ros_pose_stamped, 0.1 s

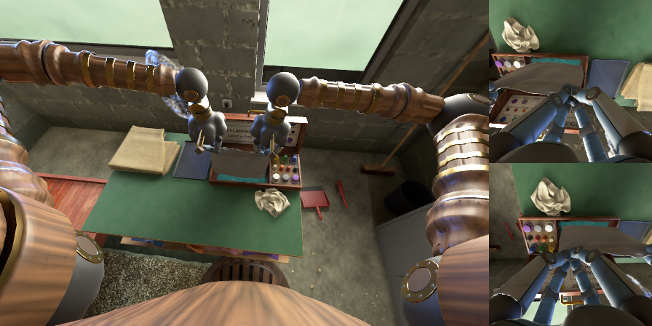R 535 -43 1125, 7 8 -99, 70 71 10, 0, tips 0 -9 181, 12 -2 181, -2 10 181, -14 3 182. L 536 145 1125, 6 -8 -100, -70 71 -10, 0, tips 0 10 181, 11 4 184, 1 -9 183, -10 -1 183. Camera 105 3 1707, 53 4 -85, 7 -100 0
right_pose: {position: {x: 0.5352, y: -0.0428, z: 1.1245}, orientation: {x: 0.379, y: 0.924, z: 0.048, w: 0.018}}
right_gripper: {position: 0.0000}
right_thumb: {thumb_x: 0.0000, thumb_y: -0.0088, thumb_z: 0.1806}
right_index: {index_x: 0.0121, index_y: -0.0022, index_z: 0.1813}
right_middle: {middle_x: -0.0017, middle_y: 0.0096, middle_z: 0.1815}
right_ring: {ring_x: -0.0139, ring_y: 0.0031, ring_z: 0.1819}
left_pose: {position: {x: 0.5356, y: 0.1452, z: 1.1249}, orientation: {x: -0.380, y: 0.924, z: -0.047, w: 0.014}}
left_gripper: {position: 0.0000}
left_thumb: {thumb_x: 0.0000, thumb_y: 0.0101, thumb_z: 0.1806}
left_index: {index_x: 0.0115, index_y: 0.0041, index_z: 0.1843}
left_middle: {middle_x: 0.0007, middle_y: -0.0086, middle_z: 0.1831}
left_ring: {ring_x: -0.0104, ring_y: -0.0014, ring_z: 0.1832}

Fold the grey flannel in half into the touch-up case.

right_pose: {position: {x: 0.5338, y: -0.0439, z: 1.1120}, orientation: {x: 0.379, y: 0.924, z: 0.049, w: 0.026}}
right_thumb: {thumb_x: 0.0000, thumb_y: 0.0197, thumb_z: 0.1612}
right_index: {index_x: -0.0271, index_y: 0.0003, index_z: 0.1513}
right_middle: {middle_x: -0.0004, middle_y: -0.0301, middle_z: 0.1507}
right_ring: {ring_x: 0.0284, ring_y: -0.0002, ring_z: 0.1511}
left_pose: {position: {x: 0.5335, y: 0.1458, z: 1.1119}, orientation: {x: -0.379, y: 0.924, z: -0.044, w: 0.021}}
left_thumb: {thumb_x: 0.0000, thumb_y: -0.0183, thumb_z: 0.1613}
left_index: {index_x: -0.0358, index_y: 0.0004, index_z: 0.1522}
left_middle: {middle_x: 0.0004, middle_y: 0.0365, middle_z: 0.1516}
left_ring: {ring_x: 0.0333, ring_y: 0.0002, ring_z: 0.1517}
